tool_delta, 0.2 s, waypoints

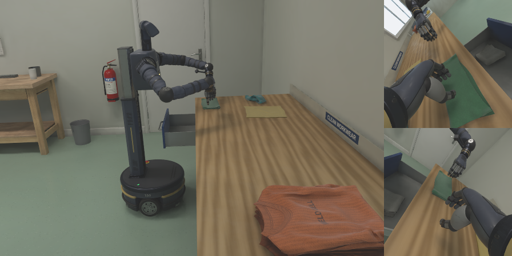R 89 586 2160, 3 97 24, 12 -24 96, 44, tips 15 18 125, 21 76 125, 4 76 126, -12 77 122, -28 78 109. L 103 605 2473, 0 100 -7, 1 7 100, 38, tips 15 -20 124, 21 -73 125, 4 -73 125, -13 -74 122, -27 -76 109. Base. Camera 1490, -2 34 94, 100 4 0

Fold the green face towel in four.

R489477479497499503501t500500500i500500500m500500500r500500500l500500500 L495467501498500500501t500500500i500500500m500499500r500499500l500500500 B500500500
